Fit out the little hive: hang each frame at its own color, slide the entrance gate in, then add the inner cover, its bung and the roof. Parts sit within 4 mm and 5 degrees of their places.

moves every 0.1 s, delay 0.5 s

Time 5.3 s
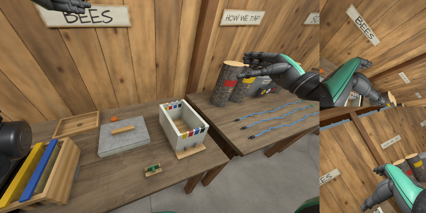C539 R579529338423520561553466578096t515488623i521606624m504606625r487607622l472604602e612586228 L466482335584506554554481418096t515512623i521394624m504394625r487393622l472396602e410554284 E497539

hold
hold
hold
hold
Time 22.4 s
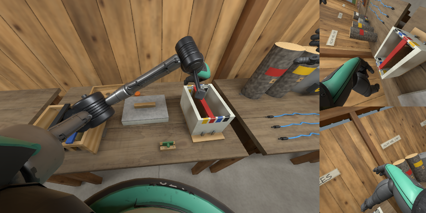C548 R601525321438520576569466565096t515488623i521606624m504606625r487607622l472604602e610583206 L534567344480584551405497469021t515478624i515428626m507457574r490459566l479461559e445566303 E510547

L432490488496498500500e441489475
L432493488e437484466
L432495487499500500500e445494456
L435498487500501500500e455502450
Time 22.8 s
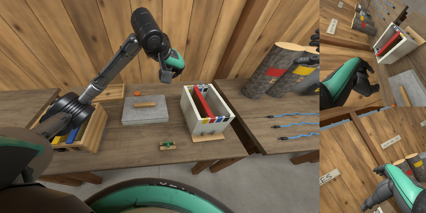C548 R601525321438520576569466565096t515488623i521606624m504606625r487607622l472604602e610583206 L509559339478588541408494462021t515478624i515428626m507457574r490459566l479461559e432565300 E510547

L438502488501503500500e464507446
L440505489503504500500e479518447
L441509490504505501500e495529451
L440514490505505501500e506535453
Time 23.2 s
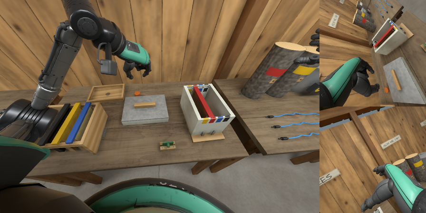C548 R601525321438520576569466565096t515488623i521606624m504606625r487607622l472604602e611583206 L476555334478591536408494460021t515478624i515428626m507457574r490459566l479461559e402562284 E510547

L437520489506506501500
L437530489506507502500
L441538489507508502500
L448547490508509502500
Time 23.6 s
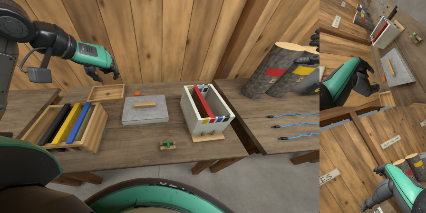C548 R601525321438520576569466565096t515488623i521606624m504606625r487607622l472604602e611583206 L450556329482590540407497465021t515478624i515428626m507457574r490459566l479461559e393571261 E510547

L458554492509509502500
L469554494509508502500
L479549495507507502500
L487538497505506502500
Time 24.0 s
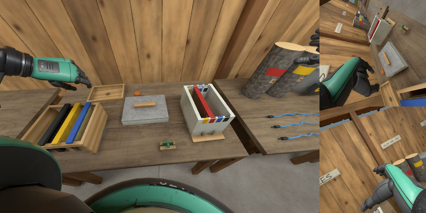C548 R601525321438520576569466565096t515488623i521606624m504606625r487607622l472604602e611583206 L427564325486586549404499473021t515478624i515428626m507457574r490459566l479461559e399584247 E510547

L491526498504504501500
L495515499
L498507499
L500501500500500500500
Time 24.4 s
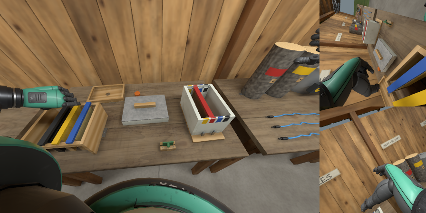C548 R601525321438520576569466565096t515488623i521606624m504606625r487607622l472604602e611583206 L409587322493578563401501488021t515478624i515428626m507457574r490459566l479461559e413595228 E510547

hold
hold
L500500500
hold
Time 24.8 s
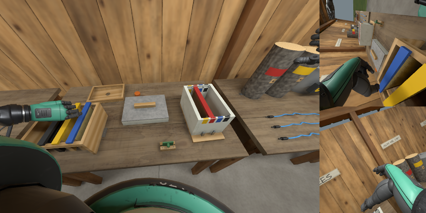C548 R601525321438520576569466565096t515488623i521606624m504606625r487607622l472604602e611583206 L406597321496574567400500494021t515478624i515428626m507457574r490459566l479461559e416596226 E510547

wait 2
L499506500
L498513500500499501500
L498520500
L498524499t500496500i500503500
L499521499t500494500i500505500
L499515500t500494500i500505500
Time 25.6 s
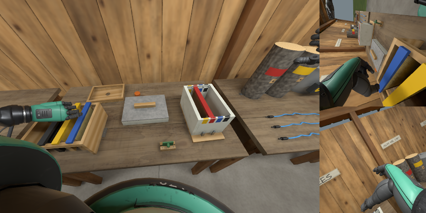C548 R601525321438520576569466565096t515488623i521606624m504606625r487607622l472604602e611583206 L406598321496574567400500494021t515478624i515428626m507457574r490459566l479461559e416596225 E510547

L500508500t500495500i500506500
Lt500496500i500506500
Lt500498500i500506500
Lt501494498i501507498r500500499
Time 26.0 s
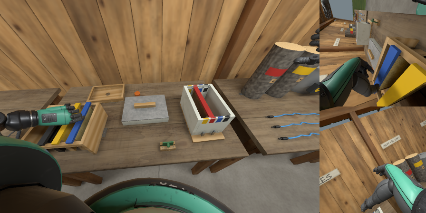C548 R601525321438520576569466565096t515488623i521606624m504606625r487607622l472604602e611583206 L405607321495574567400500493018t515477624i515429626m507457574r490459566l479461559e419597223 E510547

Lt501486495i502514495m500500497r500500497l500500497
Lt502479493i503519493
Lm500500497r500500497
Lm500500497r500500497l501499498
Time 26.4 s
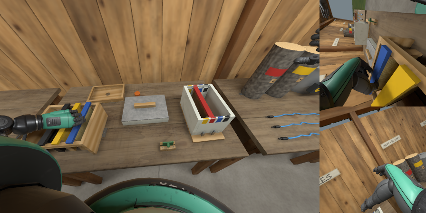C548 R601525321438520576569466565096t515488623i521606624m504606625r487607622l472604602e611583206 L405610321495574567400500493011t515472625i515435626m507457574r490459566l479461559e420597222 E510547

L500498500t502480494m500500497l501499498
L500491500m500500497r500500497l501499498
L500483500m500500497l500500498
L500472500m500500497r500499497l500500498
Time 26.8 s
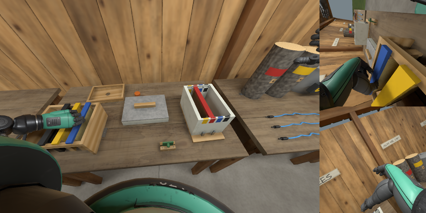C548 R601525321438520576569466565096t515488623i521606624m504606625r487607622l472604602e611583206 L405610321495574567400500493009t515471624i515437625m507457571r490459564l479461557e420597222 E510547

L501462500
L501456500m500500497r500499497l500499498
L501453500
L501451501500500499500
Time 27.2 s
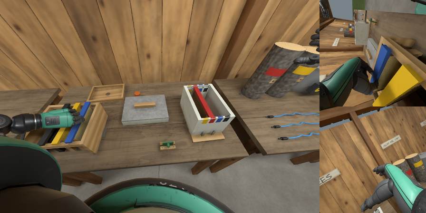C548 R601525321438520576569466565096t515488623i521606624m504606625r487607622l472604602e611583206 L405606321495574567400500493009t515471624i515436625m507456567r490459560l479460554e419597223 E510547

L504451503i503519493m500499499r499499499l500499499e475485517
R500500500 L515456513e472480516
L528462522e475480520
L541472524
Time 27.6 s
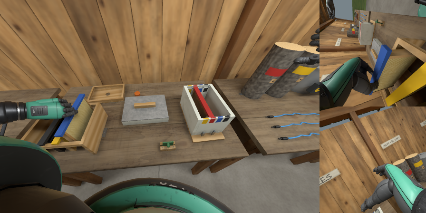C548 R601525321438520576569466565096t515488623i521606624m504606625r487607622l472604602e611583206 L405588321495574567400499493009t515471624i515436625m507456564r490458557l478459552e412594228 E510547

L550481522
L555487519
L556489517
L557491515501500499500
